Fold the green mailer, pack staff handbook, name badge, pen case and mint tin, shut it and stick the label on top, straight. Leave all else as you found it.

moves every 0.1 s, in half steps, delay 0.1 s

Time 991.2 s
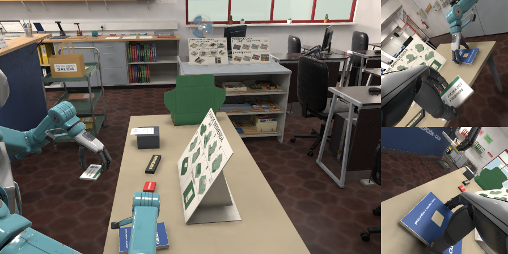C523 R462675442500600502478498598096t515487622i521605625m504604625e469630347 L416643489500600500402500520053t515494624i522425626m504426625e340636522

R502424495
R505422481500502500500e515460485
R508430462500508500500e511458465
R509440444498514501500
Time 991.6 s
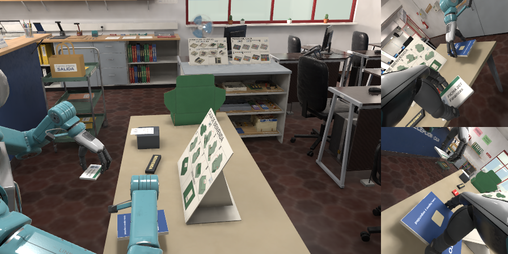C523 R462660440500600502480498598096t515487622i521605625m504605625e472624346 L416643489500600500402500520053t515494624i522425626m504426625e340636522

R512448436498520501500
R513452434498526501500
R513452432498526501500
R513452432498526501500
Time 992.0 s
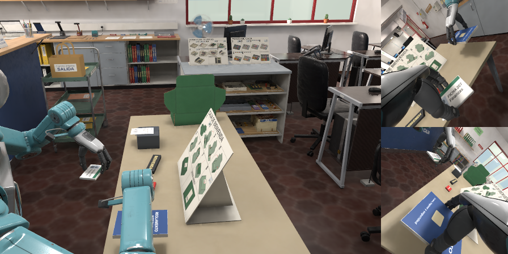C523 R465649426500600502495498600096t515487622i521605625m504605625e472616333 L416643489500600500402500520053t515494624i522425626m504426625e340636522

R513452432496526502500
R509464449498520501500
R504482474498510501500
hold
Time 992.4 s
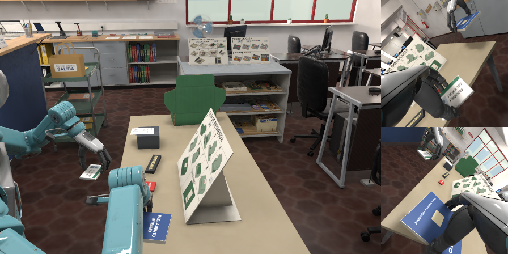C523 R467641414500600501511499599096t515487622i521605625m504605625e468608320 L416643489500600500402500520053t515494624i522425626m504426625e340636522

Rt501508502i499492502
hold
hold
hold
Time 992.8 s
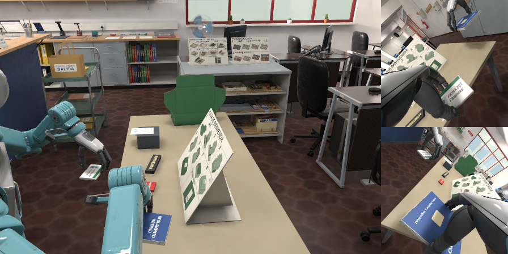C523 R467640414500600500512500599096t515487622i521604625m504604625e468608319 L416643489500600500402500520053t515494624i522425626m504426625e340636522

hold
B501503499
B502507498
B503512497
B504516497
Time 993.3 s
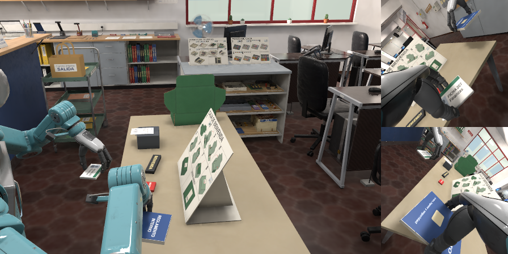C523 R466641415500600500512500599096t515487622i521604625m504604625e467608320 L416643490500600500402500521053t515494624i522425626m504426625e340636523

B505519496
B505523495
B506527494
B507530493
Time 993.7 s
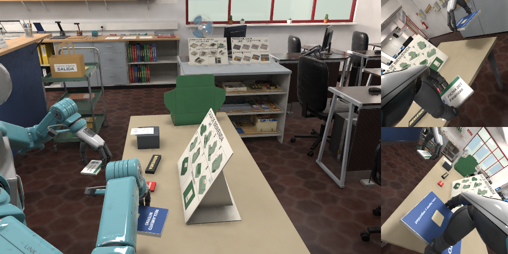C523 R464641422500600500513500599096t515487622i521604625m504604625e463608327 L414643498500600500402500522053t515494624i522425626m504426625e339636531

B509534492
B509537491
B510541491
Li499507499m501506499 B511544490
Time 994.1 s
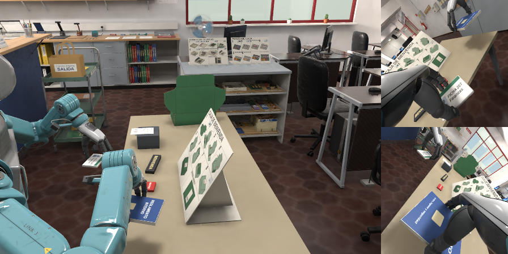C523 R459641435500600500516500599096t515487622i521604625m504604625e457608338 L411643512500600500403500524053t515494624i522425626m504426625e337636546

Rt499508502 B512547489
B512549488
B513552488
B514555487
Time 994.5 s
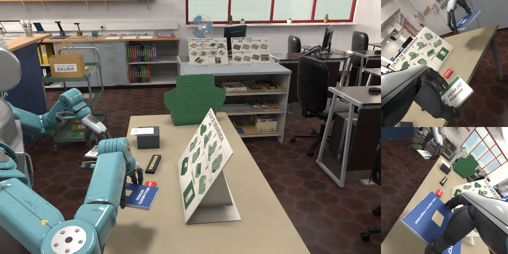C523 R453641451500600500519500598096t515487622i521604625m504604625e448608355 L408643530500600500404500528053t515494625i521425625m504427626e335636566

B514558487
B515560486
B516562486
B516564485
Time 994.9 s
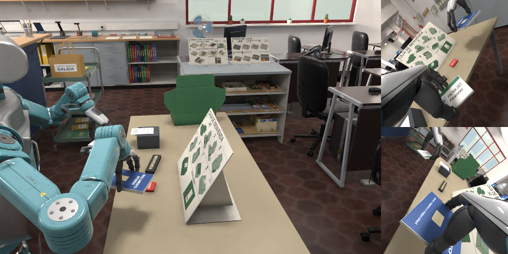C523 R447640472500600500523500597096t514487622i521604625m504604625e438608376 L405643553500600500405500532053t515494625i521425625m504427626e334636591

B516566485
B517568484
B518569484
B518570484
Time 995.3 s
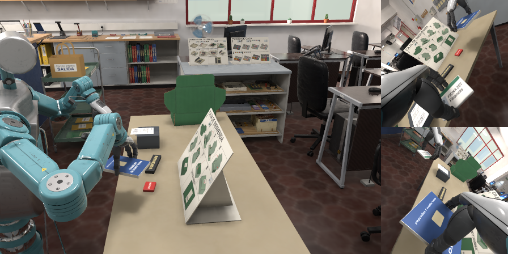C523 R441640496500600500528500596096t514487622i521604625m504604625e427608400 L403643579500600500407500536053t515494625i521425625m504427626e333636620

B518571484
B518572483
B518573483
B519574483
